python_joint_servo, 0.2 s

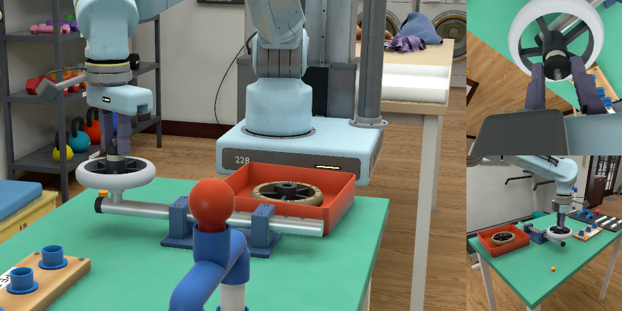R joints -11 55 -45 69 13 84 151, 682 -117 915, 0 -1 -100, 47 88 0, 28. Torso joints 463. Camera 1704 361 1198, -93 -26 -26, -27 96 1
arm.servo_j([-0.187, 0.954, -0.780, 1.202, 0.230, 1.458, 2.635])
arm.gripper.move(0.028)
torso.move(0.463)

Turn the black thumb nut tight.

arm.servo_j([-0.189, 0.957, -0.787, 1.201, 0.234, 1.461, 2.656])
arm.gripper.move(0.039)
